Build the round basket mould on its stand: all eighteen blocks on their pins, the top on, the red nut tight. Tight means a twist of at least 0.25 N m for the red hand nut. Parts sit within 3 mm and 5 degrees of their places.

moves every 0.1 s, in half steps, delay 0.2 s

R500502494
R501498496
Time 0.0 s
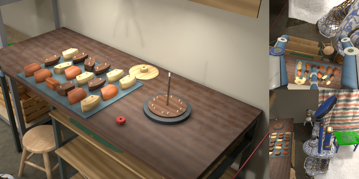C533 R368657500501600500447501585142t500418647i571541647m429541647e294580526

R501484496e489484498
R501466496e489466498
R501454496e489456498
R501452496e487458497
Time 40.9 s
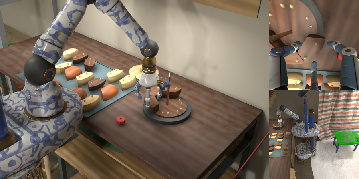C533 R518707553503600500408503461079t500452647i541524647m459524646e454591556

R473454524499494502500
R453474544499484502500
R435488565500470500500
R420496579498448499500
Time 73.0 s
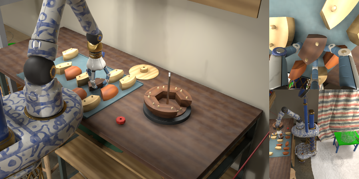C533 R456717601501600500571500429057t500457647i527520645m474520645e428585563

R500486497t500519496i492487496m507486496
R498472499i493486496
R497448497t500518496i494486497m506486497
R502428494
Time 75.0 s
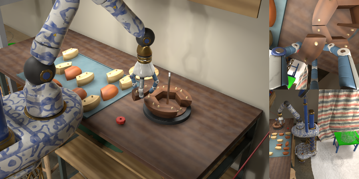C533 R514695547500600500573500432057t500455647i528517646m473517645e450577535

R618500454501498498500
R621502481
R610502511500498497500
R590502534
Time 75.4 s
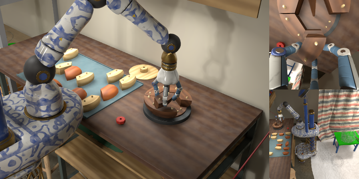C533 R535694535500600501574501433057t500455647i528517646m473517645e465586532

R562506544
R537510540
R517508529
R507506517
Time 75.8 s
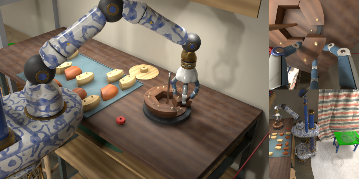C533 R555695540500600500575500433057t500455647i528517646m473517645e478599534

R501504508
R499502504
hold
hold
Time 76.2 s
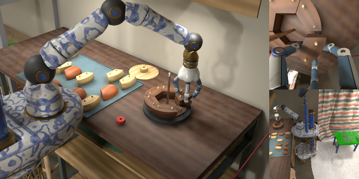C533 R558696544501600500574499433057t500455647i528517646m473517645e480603536

hold
R497512497502500501500
R497526497
R497542497
R496550499
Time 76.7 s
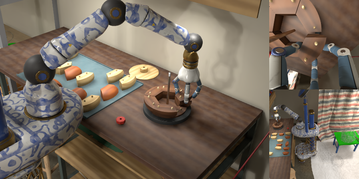C533 R558698544501600501574500433057t500455647i528517646m473517645e480603536

R493544502
R492534501
R494522500
R496516499
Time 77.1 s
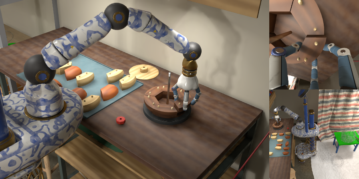C533 R557707545500600501574500433057t500455647i528517646m473517645e482607536

R497512497
R497510497
hold
hold
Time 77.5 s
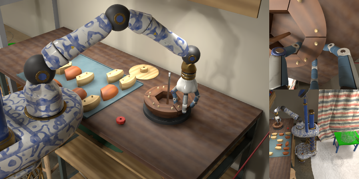C533 R557710545500600501575500433057t500455647i528517646m473517645e483609537

hold
Rt500512498i497495499m503494499
Rt500499500i499500500m501500500
Ri501500500m499500500
Rt500499500i502500500m498500500
Rt500499500i503500500m497500500
Rt500498500i503501500m497501500
Rt500495500i510504500m489505500
Rt500496500i510504501m489505501
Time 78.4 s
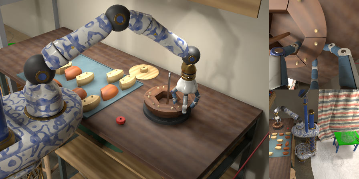C533 R557711545500600501575500433061t500452647i529519646m472519646e483609537

Rt500499500m492503501
Rt500503500
Rt500505500
Rt500505500m499500500
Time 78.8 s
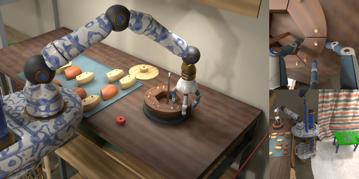C533 R557711545500600501575500433078t500448647i539523647m462523646e483609537

R497492497
R497480497
R497458497
R495438496
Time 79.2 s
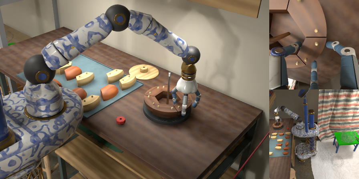C533 R557710545501600501575500433076t500453647i540523647m461523647e483609537

R489432488
R480444474
R462466461
R439484449
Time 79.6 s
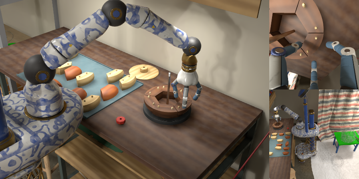C533 R556699544501600501574500433076t500454647i540523647m460523647e480603536

R412494455
R388498473500498500500
R377500509
R378500542499498502500
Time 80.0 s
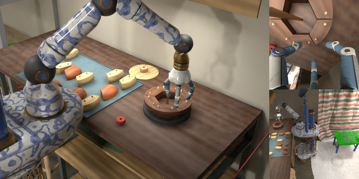C533 R545694535501600501574500433076t500454647i540523647m460523647e471591532

R393500573499498502500
R413502596499498502500
R432502613499496502500
R444502621
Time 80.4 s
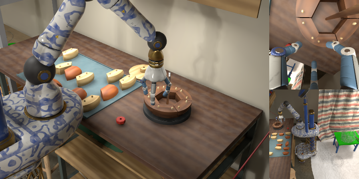C533 R521694543502600501576500434076t500454647i540523647m460523647e456580533

R451500625
R456502626500498500500
R457506625
R457514625500498500500
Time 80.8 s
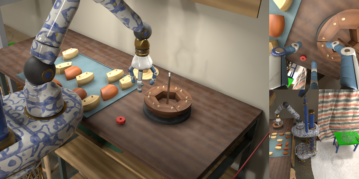C533 R509695567501600500577499436076t500454647i540523647m460523647e448579543

R459524613502498501500
R464534599
R472538577
R478536555
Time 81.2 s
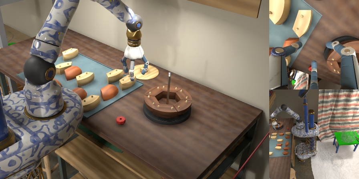C533 R501697593501600500578499437076t500454647i540523647m460523647e445585555

R487528533
R493518517
R495510506
R497506500
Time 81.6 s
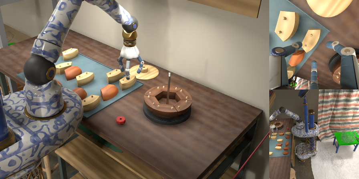C533 R496704607501600500578500437076t500454647i540523647m460523647e445591563

hold
hold
hold
hold
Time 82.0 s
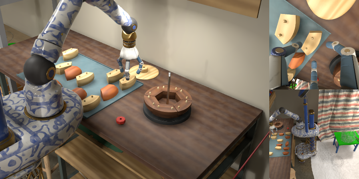C533 R496706608501600500578500437076t500454647i540523647m460523647e445592564

R498500499
R498508499
R498524499
R498542499
R498554499
R497552497
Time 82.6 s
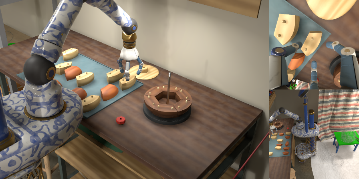C533 R496708608501600500578500437076t500454647i540523647m460523647e445593565

R497544497
R497528497
R498512499
hold
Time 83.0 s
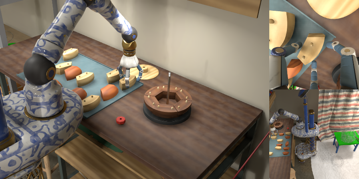C533 R496718608501600500578500437076t500454647i540523647m460523647e448599568

hold
Rt500503500i497498500m502499500
Rt500509500i493496500m507496500
Rt500503499i497498499m503498499
Rt500506498i492495498m509495498
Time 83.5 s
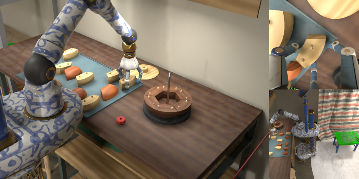C533 R496719608501600500578500437075t500455647i539523647m461523647e449600569

Rt500510497i486492496m514492496
Rt500514497i482490495m517490495
Rt500514497i487491496m513491496
Rt500520495i488489496m512488496
